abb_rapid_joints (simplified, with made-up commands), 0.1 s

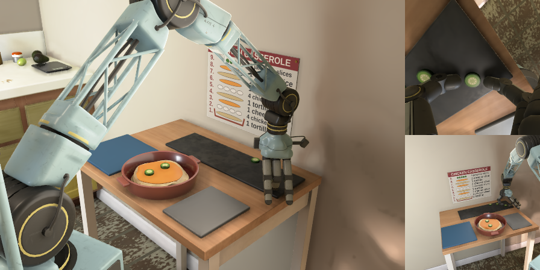R joints 6 44 -17 90 16 48 121, 765 -218 874, 0 1 -100, -87 -50 0, 38, tips 0 -32 158, 30 125 157, 0 29 160, -30 125 157. Torso joints 459. Base. Camera -273 -534 1496, 80 44 -40, 49 -87 2
MoveAbsJ [6.0,44.2,-16.8,90.1,16.3,48.2,120.9], v10, fine, tool0;
g_MoveTo 37.7;
Set_thumb [0.0,-31.6,157.6];
Set_index [30.3,124.6,157.0];
Set_middle [0.0,29.4,160.0];
Set_ring [-30.3,124.7,157.0];
Set_torso [458.8];
Set_base [0.0,0.0,0.0];

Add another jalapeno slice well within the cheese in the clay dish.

g_MoveTo 27.5;
Set_thumb [0.0,-25.9,157.6];
Set_index [30.3,124.5,157.1];
Set_middle [0.0,25.3,159.6];
Set_ring [-30.3,124.0,157.5];
Set_base [0.1,0.0,0.0];
